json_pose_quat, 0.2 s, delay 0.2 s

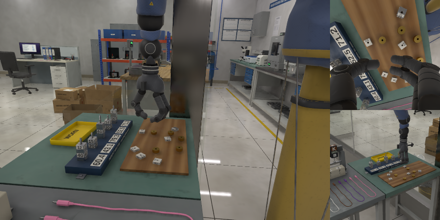R -110 -799 96, 0 -1 -100, 60 80 0, 24, tips 0 -24 159, 15 22 160, -15 23 160. Base. Camera 629 -837 373, -94 12 -31, 12 99 3
{"arm": {"position": [-0.110, -0.799, 0.096], "rotation": [0.001, 0.316, 0.949, -0.003], "gripper": 0.024, "thumb": [0.000, -0.024, 0.159], "index": [0.015, 0.022, 0.160], "middle": [-0.015, 0.023, 0.160]}, "base": [0.000, 0.000, 0.000]}

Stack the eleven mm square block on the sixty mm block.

{"arm": {"position": [-0.172, -0.713, 0.067], "rotation": [0.001, 0.411, 0.912, -0.003], "gripper": 0.025, "thumb": [0.000, -0.025, 0.159], "index": [0.015, 0.023, 0.160]}}
